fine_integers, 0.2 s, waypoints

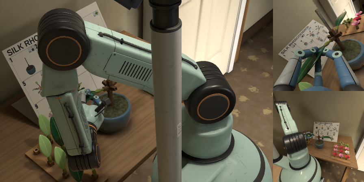R 343 73 187, 69 -72 -5, -27 -19 -94, 0, tips 0 -8 146, 0 7 141, -8 3 146. Base. Camera -371 667 1016, 49 -56 -66, -75 -66 0
34269,7340,18721,-10912,17798,-19345,0,0,-775,14575,-1,723,14148,-772,259,14566,0,0,0

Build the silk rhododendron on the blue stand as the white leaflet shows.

34315,6059,18177,-10911,17797,-19344,2518,150,1753,12712,-1686,-983,12460,2130,-1213,12081,1,28,8
